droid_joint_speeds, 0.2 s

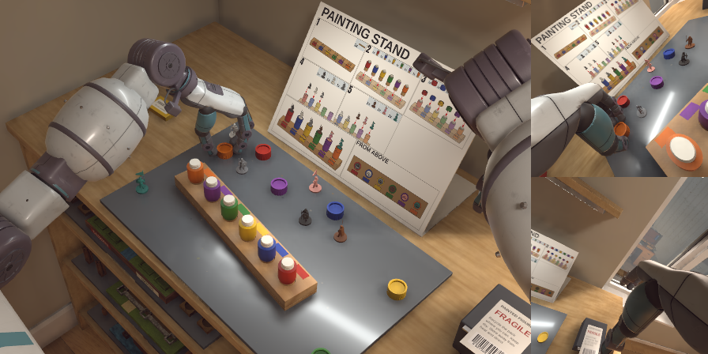R joints 105 55 -92 115 54 -74 72, 705 -207 400, 12 1 -99, 99 -10 12, 119, tips 21 -14 152, 30 130 154, 6 130 155. L joints 25 19 12 91 34 -79 -30, 689 408 34, -1 0 -100, -94 34 1, 30, tips 21 -33 154, 34 -83 155, 9 -84 155. Torso joints 561. Camera 55 -473 997, 46 55 -70, 76 -64 0

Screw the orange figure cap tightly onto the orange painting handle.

[0.00, 0.00, 0.00, -0.01, 0.00, 0.00, 0.00, 0.00, 0.000, 0.000, 0.000, 0.000, 0.000, 0.000, 0.000, 0.000, 0.000, -0.01, -0.01, -0.01, -0.02, -0.01, 0.03, -0.01, 0.91, 0.000, -0.004, -0.003, 0.000, 0.005, 0.000, 0.000, 0.004, -0.002, 0.000]
